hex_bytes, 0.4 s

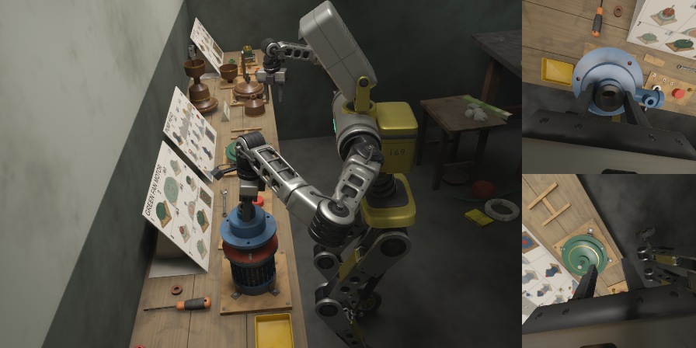R -10 782 1654, 0 100 0, 96 0 -26, 44. L -104 774 942, -16 99 -1, -4 0 100, 52. Base. Camera 1064, -5 57 82, 100 8 0

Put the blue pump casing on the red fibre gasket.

8008008008008008009A97DC8068E18008008009EC800800800
